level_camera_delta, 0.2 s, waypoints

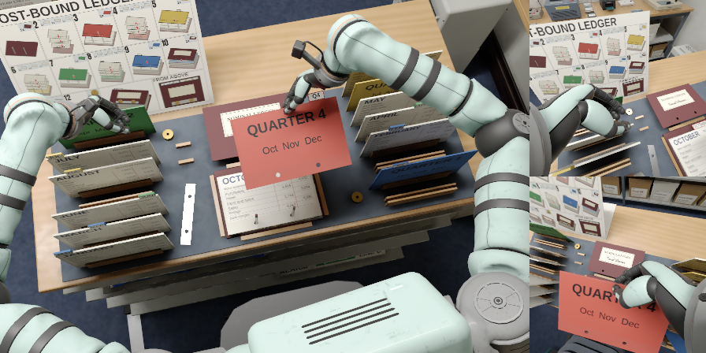R 51 887 430, -48 59 -65, -5 73 69, 0, tips 16 48 96, 18 56 106, 3 54 106. L -262 911 419, 65 75 -12, 28 -38 -88, 13, tips 13 -27 104, 18 -52 105, 3 -52 105. Base. Camera 1132, 1 95 33, 100 -1 0

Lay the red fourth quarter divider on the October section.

R481543487486500497500t501510493i500492498m500493497 L472505486519500504501t500500500i500500500m500500500 B500500500
